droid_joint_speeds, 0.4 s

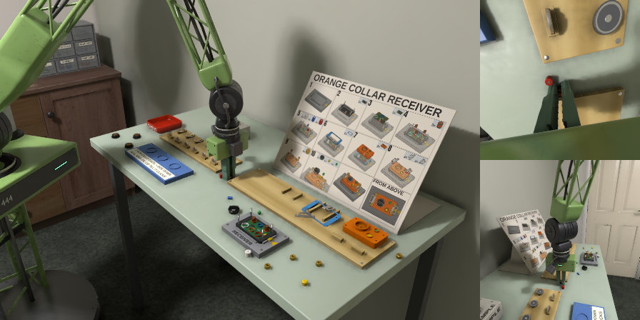R joints -20 39 121 0 20 50, 692 228 816, 0 0 -100, 49 87 0, 9. Torso joints 589. Camera 1069 -729 1410, -30 84 -46, 94 33 -1

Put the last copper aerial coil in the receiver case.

[0.03, -0.13, -0.03, 0.12, 0.16, -0.12, 1.00, 0.000]
